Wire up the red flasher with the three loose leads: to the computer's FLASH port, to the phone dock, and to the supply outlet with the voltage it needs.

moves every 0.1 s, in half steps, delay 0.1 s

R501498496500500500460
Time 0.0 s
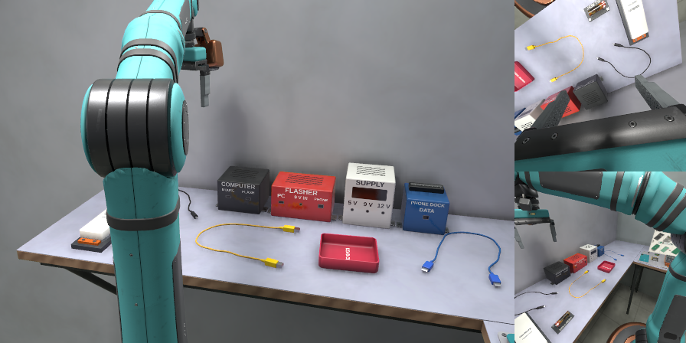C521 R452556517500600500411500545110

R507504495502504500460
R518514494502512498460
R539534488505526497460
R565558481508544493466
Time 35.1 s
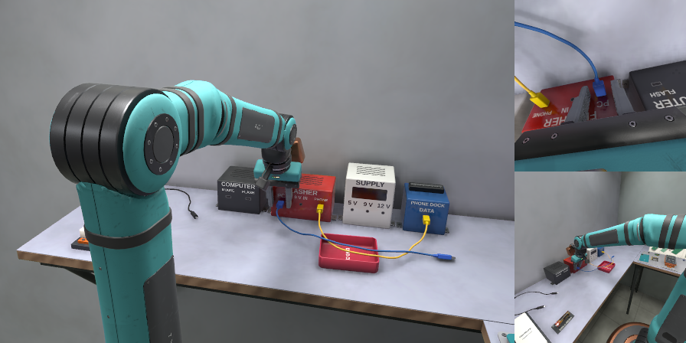C521 R511623518508594533403501523036

hold
hold
hold
R499482494
R499466487
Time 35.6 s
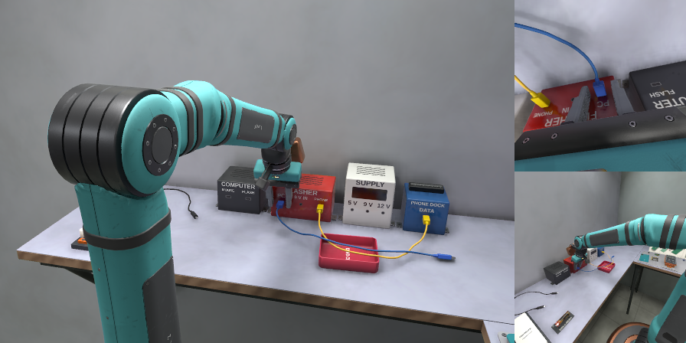C521 R511623518508594533403501523036

R508436471500506500500
R526418454500516500500
R558416439500534502500
R589430429498550502500
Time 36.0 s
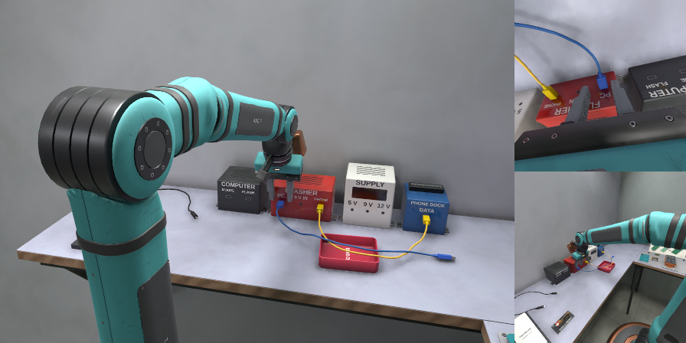C521 R513613513510594533404500527036

R614456428498562502500
R628474427498568500500
R634488428498570500500
R638494429498572500500
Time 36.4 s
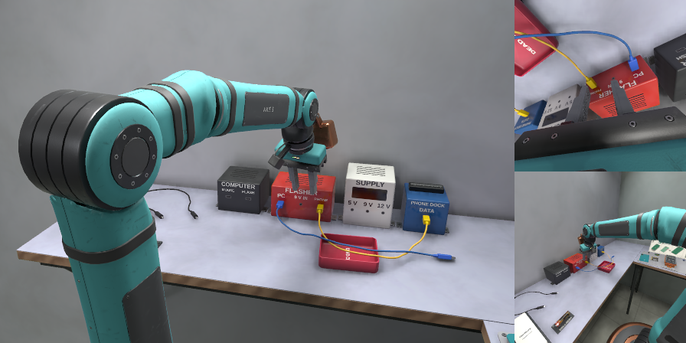C521 R531606502518594527417500556036

R637498431498572500500
R639498432498572500500
R637500431498572500500
R638500429498572500500
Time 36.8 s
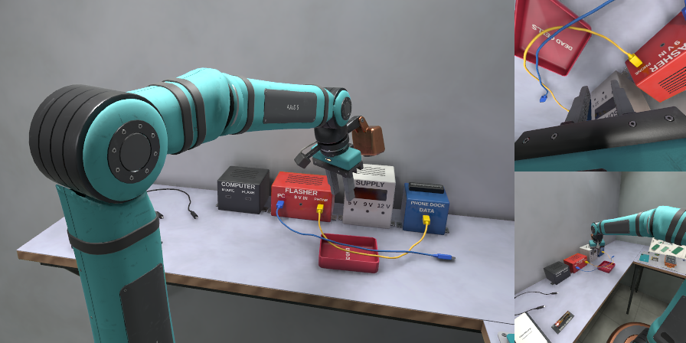C521 R553606492526595518445499584036

R637500431498572500500
R637504431498572500500
R635514433498570500500
R631526434498568500500
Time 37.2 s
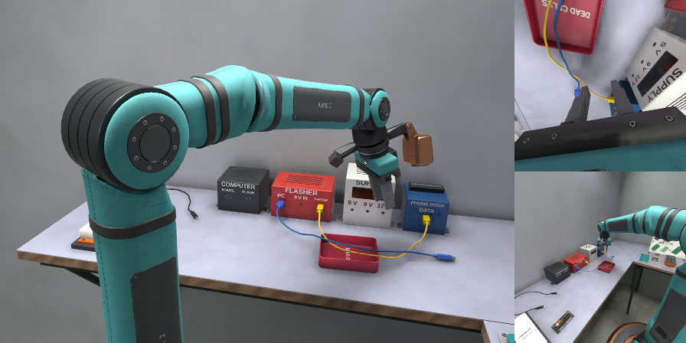C521 R575606482530595506481500598036

R617544439498562500500
R599558448498552500500
R570558462498536498500
R542550476498522498500
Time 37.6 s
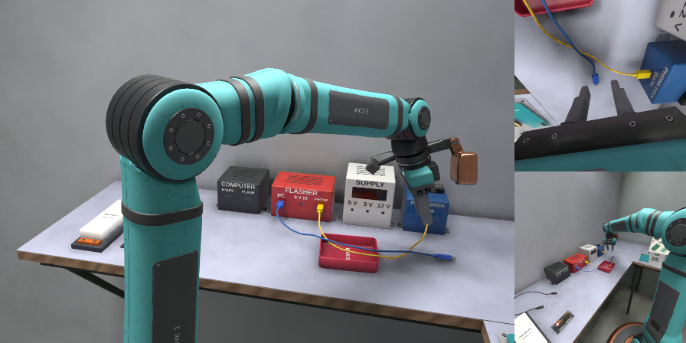C521 R593613473530595496514500599036

R519532488
hold
R500504498500502500500
hold
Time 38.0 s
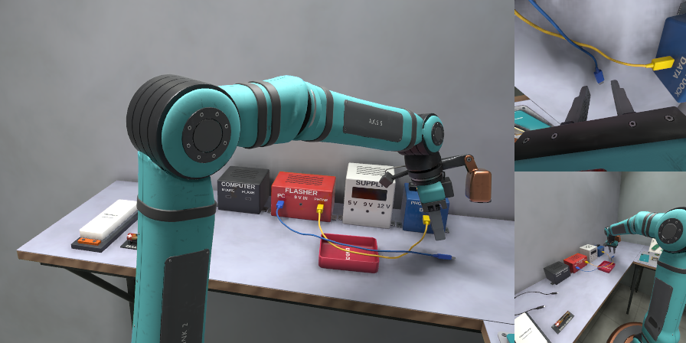C521 R597619471530595493520500598036

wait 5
R496496499
hold
hold
R500510498
R505524497
R511542494500498498500
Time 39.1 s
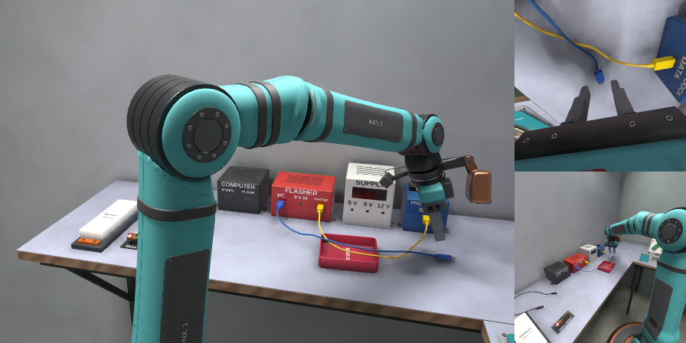C521 R597619471530595493521500598036

R514554493
R516556491
R514550493500498500500
R509538494500498500500
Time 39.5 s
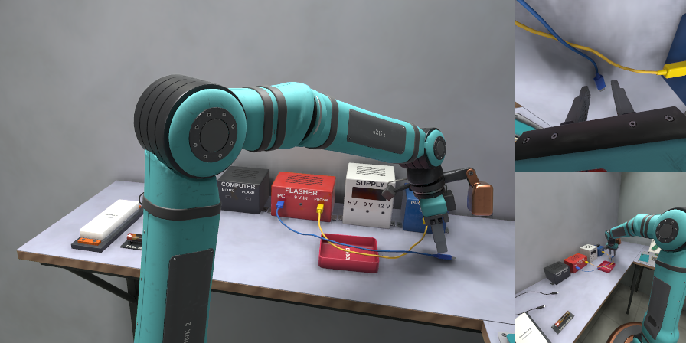C521 R600628470530595494520500598036

R505524497
R502512498
hold
hold
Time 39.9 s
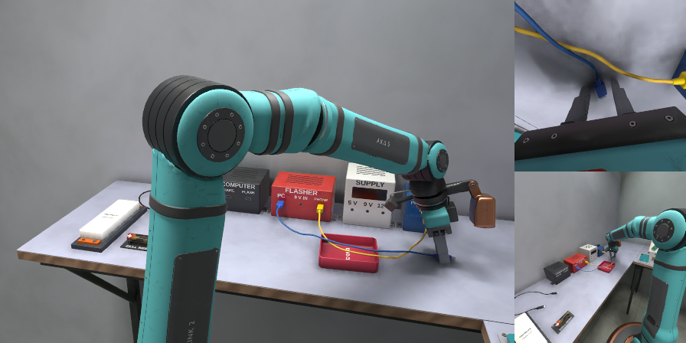C521 R601632469530595494519500598036

R498498500500500498464
hold
hold
R498496500500500500500
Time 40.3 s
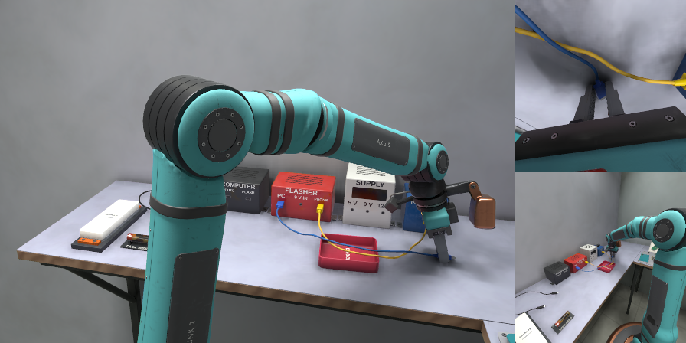C521 R601632469531595494519500598018

hold
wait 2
R496482499
R494464499500498500500
R492428500502496500500
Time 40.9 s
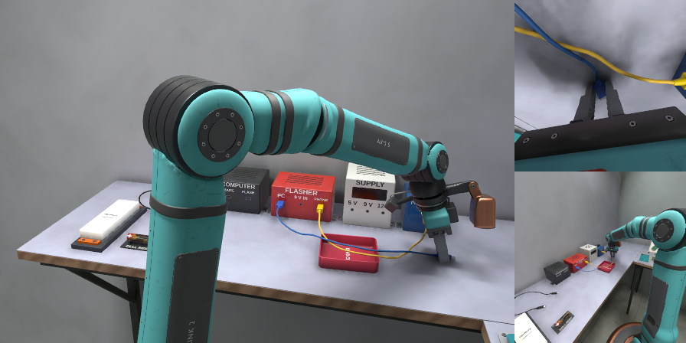C521 R601631469531595494519500598018

R489398502502494498500
R489374504502494498500
R487362503502492498500
R485356505502492500500
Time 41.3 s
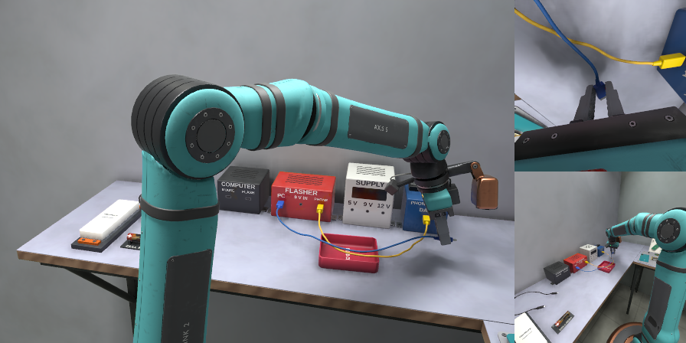C521 R600616470531595496516499599018

R478356506502488500500
R461362512504484499500
R439372518506476499500
R413392526511468498500
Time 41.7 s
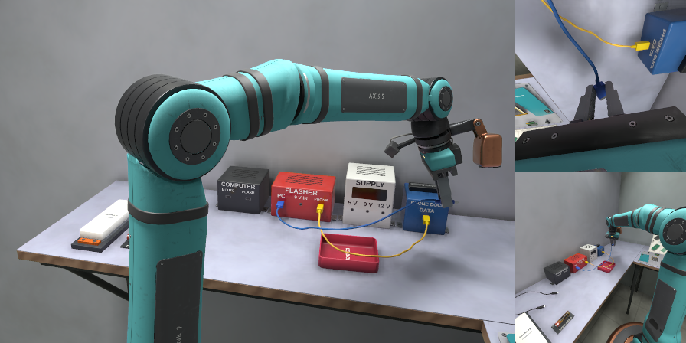C521 R596594471531595500509497600018

R390418534513460499500
R373450540515456499500
R362474542514452501500
R357490545516450503500
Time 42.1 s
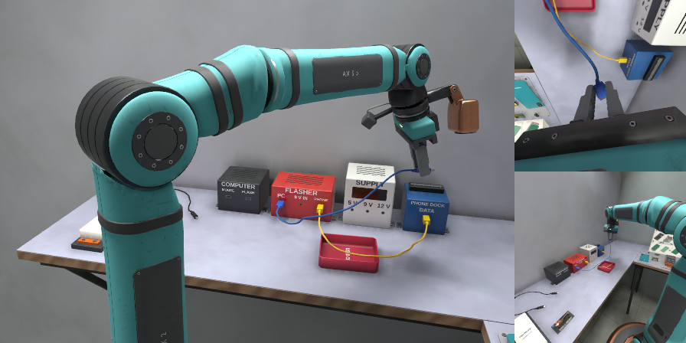C521 R579582476531594512488491599018

R355500545516450503500
R355504545515450505500
R353506544515450505500
R353506544515450507500
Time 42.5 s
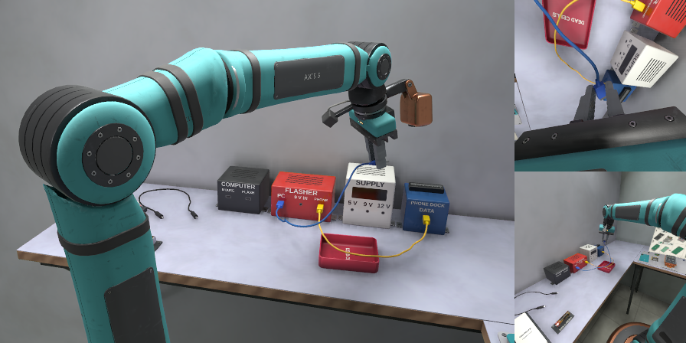C521 R557581483524593527462484591018

R352506544515448507500
R351506546514448509500
R351506546512448511500
R351506546512450511500
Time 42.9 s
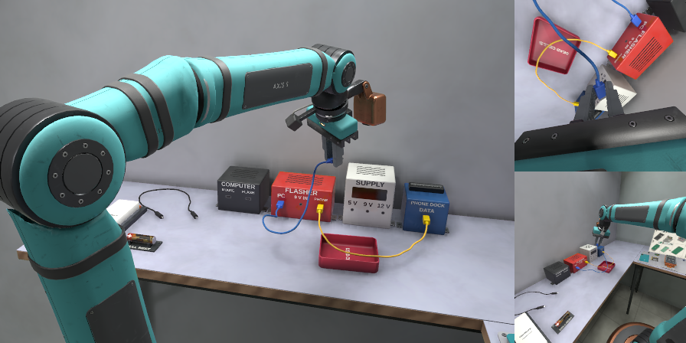C521 R533582490512591539439476576018

R352508544512450513500
R352510544512450513500
R355516547511448515500
R362532550509450514500
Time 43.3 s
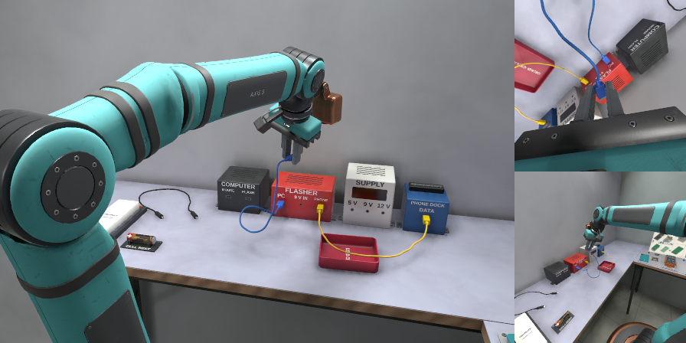C521 R510584497495589545423468555018

R374550553509452514500
R396578555507458514500
R420598557506464511500
R450618553502474509500
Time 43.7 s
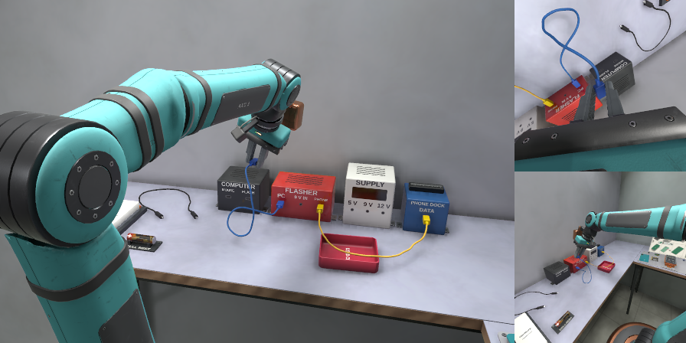C521 R491592506478587545414461532018

R475628548503482507500
R493630543501488504500
R502620537502490502500
R504594528
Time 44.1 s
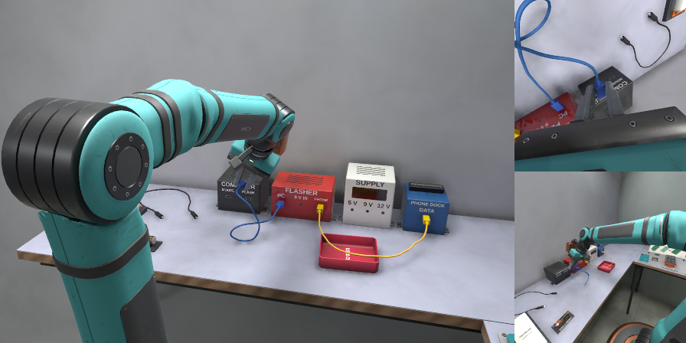C521 R487612514470585543412457523018

R504566519
R502536509500498500500
hold
hold
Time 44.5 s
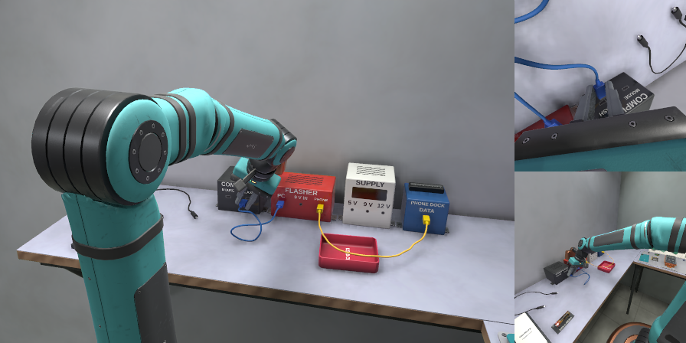C521 R487623517468585542412457520018

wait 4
R500498498
R502498498
hold
hold
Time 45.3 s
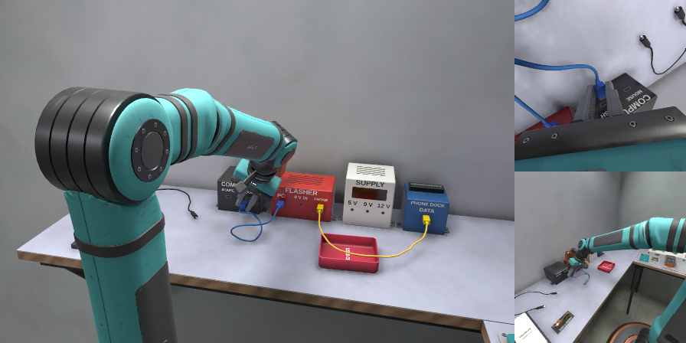C521 R487623517468585542412457520018

R500498498
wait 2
R502496502497500493500
R503494507494500489500
R506494511494500489500
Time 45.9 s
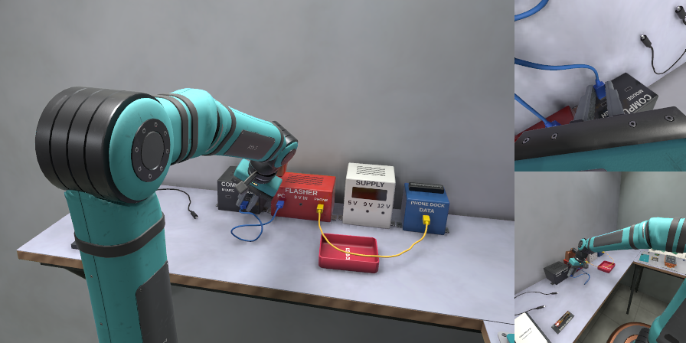C521 R488623517469586541411459520018

R505496515
R505498515
R503498517
R504498517
